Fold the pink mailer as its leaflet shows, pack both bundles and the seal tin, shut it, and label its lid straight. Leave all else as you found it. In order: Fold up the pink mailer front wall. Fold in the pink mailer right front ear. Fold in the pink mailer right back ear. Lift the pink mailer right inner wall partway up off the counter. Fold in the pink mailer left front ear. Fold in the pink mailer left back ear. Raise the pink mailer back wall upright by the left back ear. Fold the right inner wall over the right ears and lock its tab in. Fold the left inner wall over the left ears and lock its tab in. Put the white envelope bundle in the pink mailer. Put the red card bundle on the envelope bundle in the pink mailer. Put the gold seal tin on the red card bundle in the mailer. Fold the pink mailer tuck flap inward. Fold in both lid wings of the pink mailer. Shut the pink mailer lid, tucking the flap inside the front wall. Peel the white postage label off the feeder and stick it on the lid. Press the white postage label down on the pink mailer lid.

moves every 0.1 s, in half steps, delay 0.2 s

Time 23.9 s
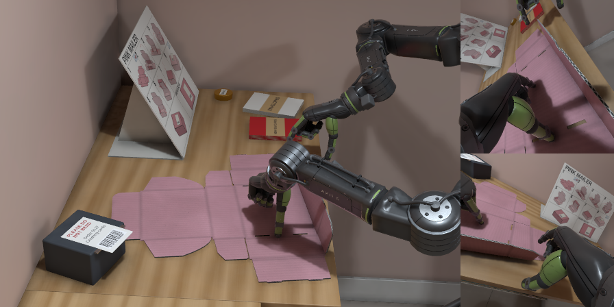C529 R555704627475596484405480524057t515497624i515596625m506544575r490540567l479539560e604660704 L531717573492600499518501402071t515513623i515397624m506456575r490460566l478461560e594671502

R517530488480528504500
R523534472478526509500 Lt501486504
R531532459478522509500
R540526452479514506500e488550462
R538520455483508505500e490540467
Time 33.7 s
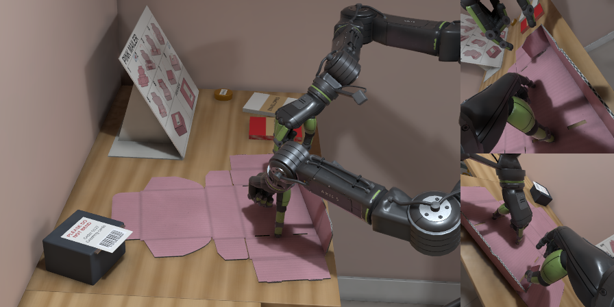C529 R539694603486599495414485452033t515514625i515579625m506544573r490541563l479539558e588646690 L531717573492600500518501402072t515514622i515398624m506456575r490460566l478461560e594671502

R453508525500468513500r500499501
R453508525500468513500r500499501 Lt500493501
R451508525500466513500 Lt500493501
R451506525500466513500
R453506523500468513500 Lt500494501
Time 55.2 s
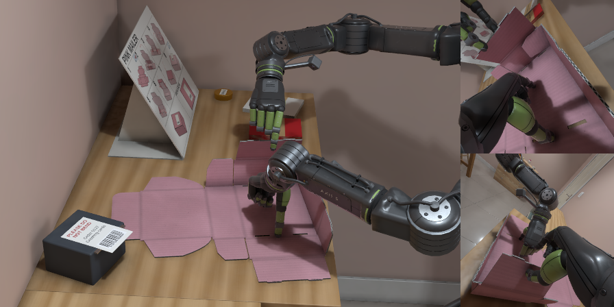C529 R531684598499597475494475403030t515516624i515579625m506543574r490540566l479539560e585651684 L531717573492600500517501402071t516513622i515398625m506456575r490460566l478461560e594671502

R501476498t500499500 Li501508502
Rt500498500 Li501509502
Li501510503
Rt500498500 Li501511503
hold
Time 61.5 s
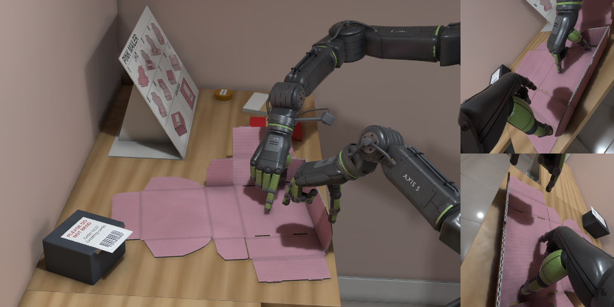C529 R533715592500600500463500407070t515488623i515601625m506543574r490540566l479539560e581652677 L548696550489599504590512459058t515503624i515404626m506456574r490460566l479461559e615666473

L523500485506464500500
L523504487507464502500
L524508489507466502500
L522510491509466501500
L524514495509464501500
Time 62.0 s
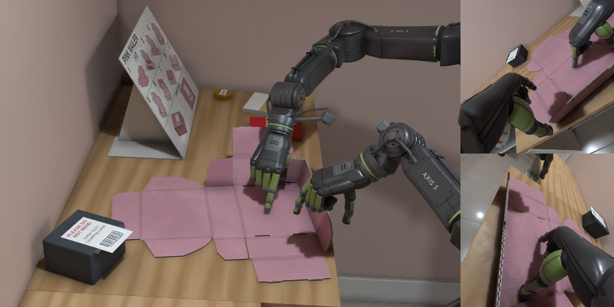C529 R533715592500600500463500407070t515488623i515601625m506543574r490540566l479539560e581652677 L554696545486599506599515493058t515503624i515404626m506456574r490460566l479461559e618669472

L524518497509464501500
L522520497509466503500e499522511
L522520497511466503500
L525520501511466503500
L528524504512468505500
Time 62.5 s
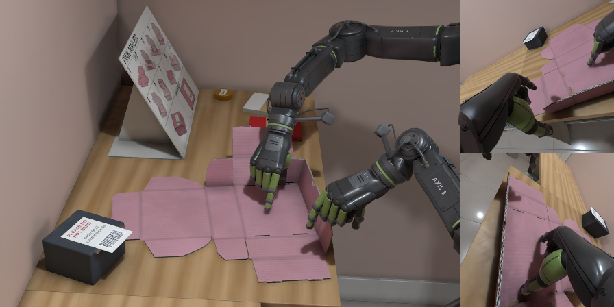C529 R533715592500600500463500407070t515488623i515601625m506543574r490540566l479539560e581652677 L559701543481598510595516527058t515503624i515404626m506456574r490460566l479461559e619675475

L529526506512468507500
L529528512516468510500
L527530521516470512500
L531532532517474514500
L532532543519476515500
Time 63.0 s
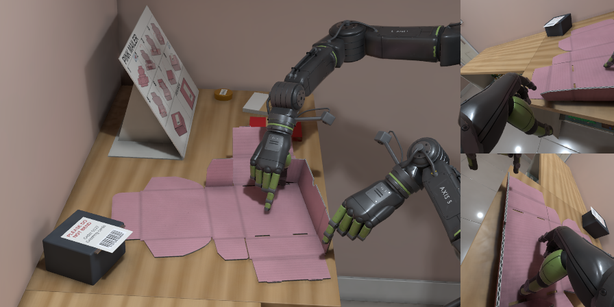C529 R533715592500600500463500407070t515488623i515601625m506543574r490540566l479539560e581652677 L566708544472595515580515558058t515503624i515404626m506456574r490460566l479461559e621685480

L526528551521484513500e507544542
L520520552517492509500e503532537
L511510534510498505500
hold
L502500499500500500500
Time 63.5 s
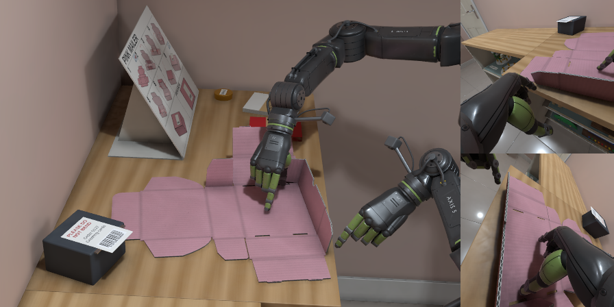C529 R533715592500600500463500407070t515488623i515601625m506543574r490540566l479539560e581652677 L573715556458587525567511574058t515503624i515404626m506456574r490460566l479461559e624698491

hold
L502498499
hold
L501498502
R502498501
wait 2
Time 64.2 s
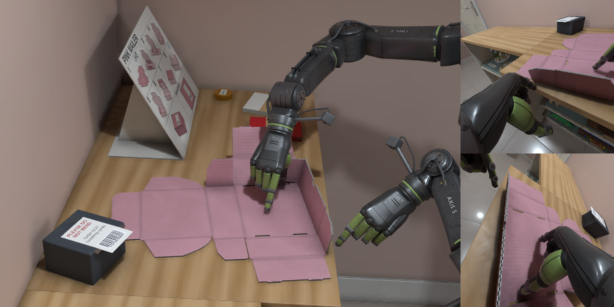C529 R533715592500600500463500407070t515488623i515601625m506543574r490540566l479539560e581652677 L573716558457586526566510574058t515503624i515404626m506456574r490460566l479461559e624699492

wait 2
R501502502
R501508502
R502510499
R502512499
R502512499
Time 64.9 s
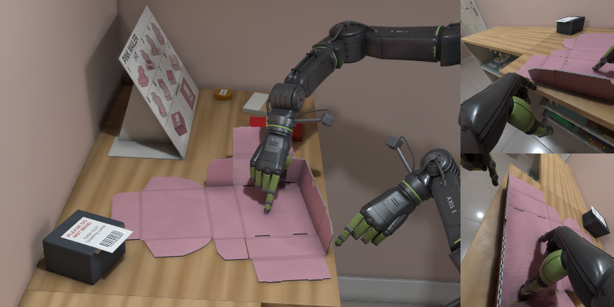C529 R533716592500600500463500407070t515488623i515602625m506543574r490540566l479539560e581653677 L573716558457586526566510574058t515503624i515404626m506456574r490460566l479461559e624699492

R502514501i500505498
R502518501502500499500
R502520501t500502501i499506498
R503522503i499507497
Ri500508497
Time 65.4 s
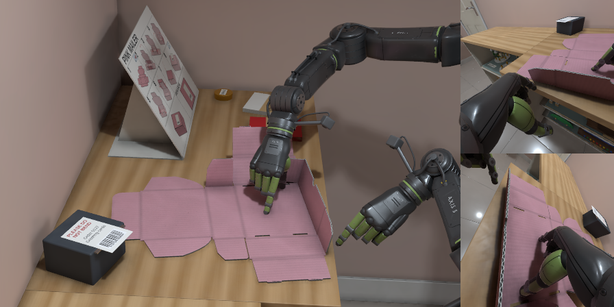C529 R533717592499600499463499407072t515486622i515602625m506543574r490540566l479539560e581654676 L573716558457586526566511574058t515503624i515404626m506456574r490460566l479461559e624699492

Rt501504501
R503520503i500507497
L498498499t500496500i500502500
R503522503t501505502 L481496485500502500500t500494500i500504500
R503524503i501506498 L461492468500506500500
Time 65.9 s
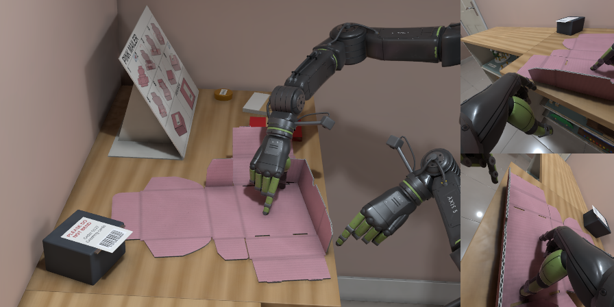C529 R533717592500600500463500407073t515486622i515605624m506543574r490540566l479539560e581654676 L573716558457586526566511574058t515503624i515404626m506456574r490460566l479461559e624699492

L452490467498514499500t499495500i500503500
R503526503 L451490475496522495500t499495500i500503500
Rt501506502 L450490486494526494500t500495500i500503500e489456464
Rt501507502i500501500 L448490495492528494500t500495500i500503500
Rt501508502 L451490504492530494500t500496500i500503500
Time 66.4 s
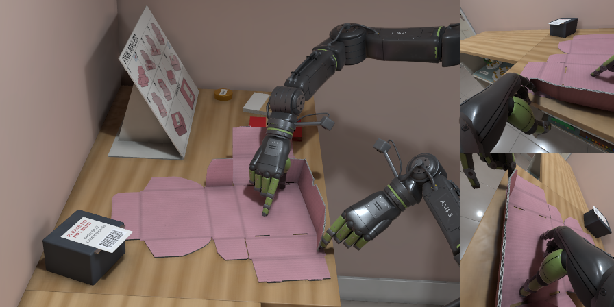C529 R532717592500600501463501407076t515485622i515609622m506543574r490540566l479539560e581654675 L563714551463588530576510565046t515494624i515411626m506456574r490460566l479461559e624692484

Ri500499500 L456492513489530493500t500496500i500503500
L463490522488532493500t500496500i500502500
Rt501509503i500498501 L469488528488532493500t500496500i500503500
R506526505t501510503i501497502 L476488532486532494500t500497500i500503500
Ri500496502 L483488534484532495500t500497500i500503500
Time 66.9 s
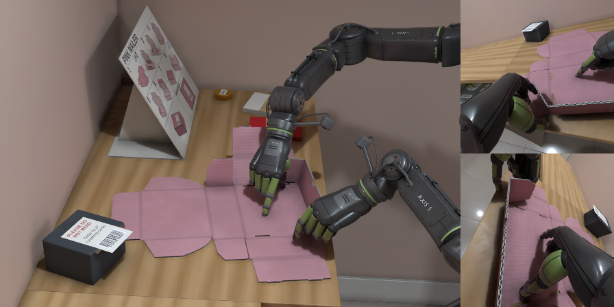C529 R532717592500600501463501407076t515485622i515609622m506543574r490540566l479539560e581654675 L551712554477593529592511539037t515488624i514416626m506456574r490460566l479461559e618683481

Rt500508502 L492488536482530495500t501501500i501504500e464478517
Ri500496502 L498486540480530498500i501505499e462478520
Rt501507501i501495502 L501488537483526499500
L502494527485520498500t501500500i500505500
L504498520487514500500i500504500
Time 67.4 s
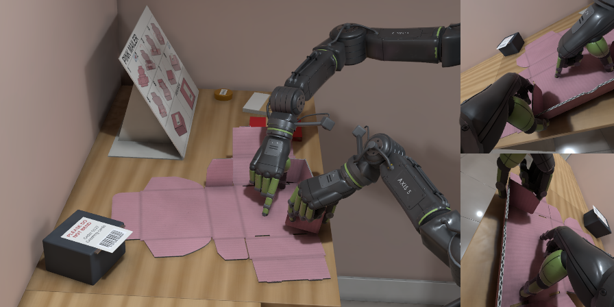C529 R532717592500600501463500407076t515485622i515608623m506543574r490540566l479539560e581654675 L549709563488598518599511509034t514489624i515422625m506456574r490460566l479461559e609678485

Ri500494502 L505498515489512499500i500504500
Rt500508502i500493502 L504498513490512501500i500505500
Ri500492503 L504498511492510500500t500496500i500503500
L504498511492510500500t501488499i501509498m500500498r500499498l500500498
Ri500491503 L504500511492510500500t501481497i502515496m500500497r500500497
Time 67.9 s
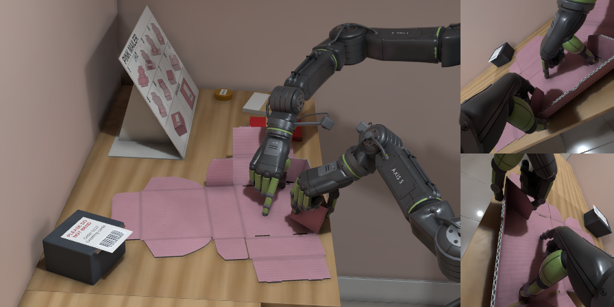C529 R532717592500600501463501407076t515485621i515609622m506543574r490540566l479539560e581654675 L550709568489599508599511494032t515489624i515428625m506457574r490460566l479461559e604676489

L505500511492510500500t501482497i502516496m500500497l501500497
L505498509494508500500t502483497i502513497m500500497r500500497
Ri501491503 L503496510496506501500t501490498i500506499m500500497r500500497l501499497
Rt500508502 L503498510498502501500t500497500i499499502m500500497r500500497
Ri501490503 L504498507i499498502m500500497r500500497l500500498
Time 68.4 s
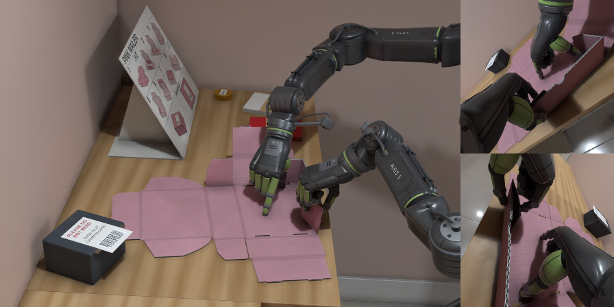C529 R532717592500600501463500407076t515484621i515608623m506543574r490540566l479539560e581654675 L552709570490599502598510485006t515471622i517444622m506457570r490460562l479461556e602675491

L504498505t501500501i500499501m500500497r500500497l500500498
Ri501489503 L503500503i500502499m500500497l500500498
Lt501496500i500505499m500500497r499499498l500499498
Lt500494499m500499498
Rt499508502i500488504 Lt500494499i500504500l500499499
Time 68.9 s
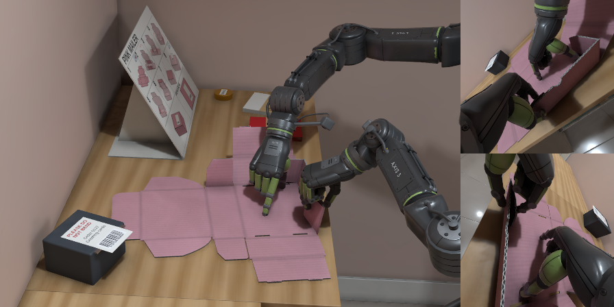C529 R532717592500600500463500407076t515484621i515607623m506543574r490540566l479539560e581654675 L553709571489599502598511485006t516471623i516443623m506456565r491460558l479460552e601675492

Lm500499499r500499499l500499499
Lt501495499i500503500
Ri501488503 Lt501495499i501504499r500498499
Lt501494499
Li501504499
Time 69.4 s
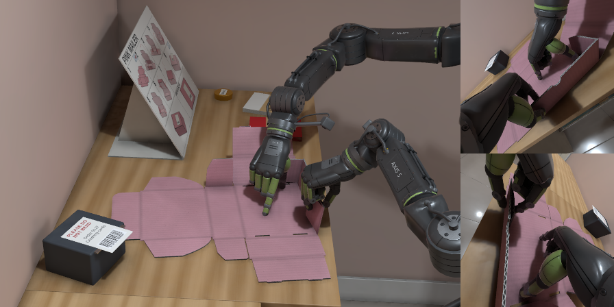C529 R532717592499600500463500407075t515484621i515606624m506543574r490540566l479539560e581654676 L553709571490599502598511485003t516468623i516445624m506455563r490459556l478459551e601675492

hold
Li500505499
Ri501486504 Lt501493499
Ri501485504 Lt501495499
L492498502t500498499i500501499
L484496503t500501500i500499500
L484492503t500503500i500496500
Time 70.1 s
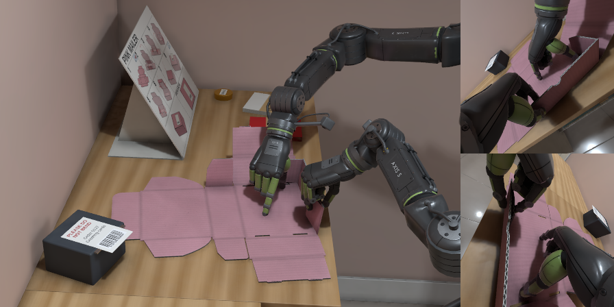C529 R532717592499600500463500407075t515484621i515606623m506543574r490540566l479539560e581654676 L553708571490599502598511485002t516468624i516446625m506455563r490457556l478458551e601675492

L490488501t501504499i500494500
L492480502t500514499i499479500m500500502r500502503l501502502
L494472502t499519500i499473500m500501507r500502506l501502505
L494466502t499518500i499477500m500500506r500502506l500501504
L494460500500502500500t500507500i500493500m500500506r500500503l500501503e489474499
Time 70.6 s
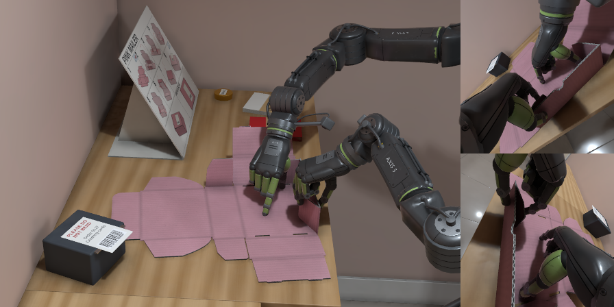C529 R532717592499600500463500407075t515484621i515606623m506543574r490540566l479539560e581654676 L550705572490599502598511485022t516480624i516431625m506455564r490459558l479460552e600673493

L486454490499508502500t500497500i500502500m500500505r500500502l500500502e495468485
Ri501485504 L480452475500516506500t500493501i500505501m500501505r500500502
L471472467499524509500r500501503l500500502
L464494465499532511500t500498500r500500502
L460504464500534513500r500500502l500500502
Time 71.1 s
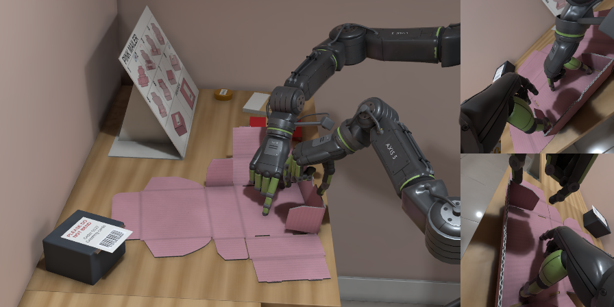C529 R532717592499600500463500407075t515484622i515606624m506543574r490540566l479539560e581654676 L546694568486599502596514476034t515487624i515420625m506457574r490460563l478461557e599667490

L460508464498534513500l501500502
L460508466497532511500
L460508466499532511500
L460508464500534513500
L460508464498534513500
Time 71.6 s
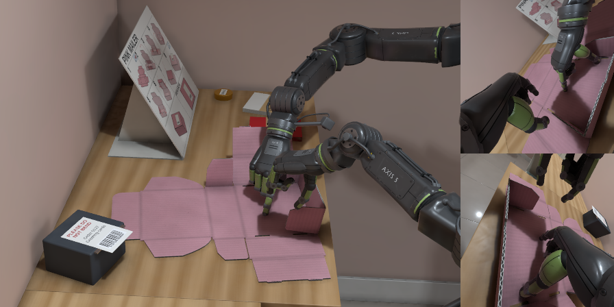C529 R532717592499600500463499407075t515484621i515605624m506543574r490540566l479539560e581654676 L534695559477597506582523447032t515486624i515421626m506457574r490460566l479461560e606664480

L460506464498534513500e507482488
L458506465498534513500e502484493
L458504465498534513500
L458506467498534513500
L458508467498534515500
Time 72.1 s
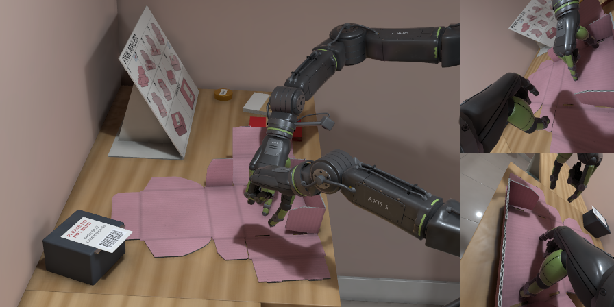C529 R532717592499600500463499407075t515484621i515605624m506543574r490540566l479539560e581654676 L523698549469594513558530424032t515486624i515421626m506457574r490460566l479461560e609661476

L460510466498534513500
L467524475497528511500
L474544485499522511500
L484556495500514506500
L494556502
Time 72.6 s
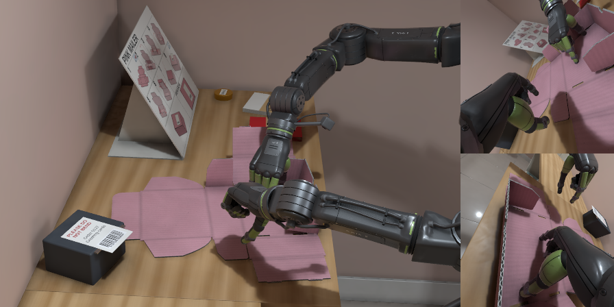C529 R532717592499600500463499407075t515484621i515605624m506543574r490540566l479539560e581654676 L512703540463590522530534411032t515486624i515421626m506457574r490460566l479461560e605666482

L499536504498500501500
hold
hold
hold
hold
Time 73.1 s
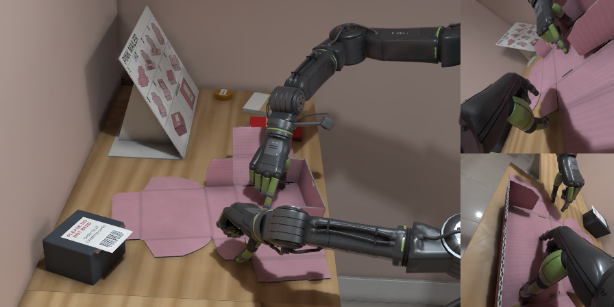C529 R532717592499600500463499407075t515484621i515605624m506543574r490540566l479539560e581654676 L511712540463590524526534410032t515486624i515421626m506457574r490460566l479461560e604672487

hold
Rt498508501
hold
L501500502
Rt498509502 L499502504
L498506507
L498508507e499498502
L499510504
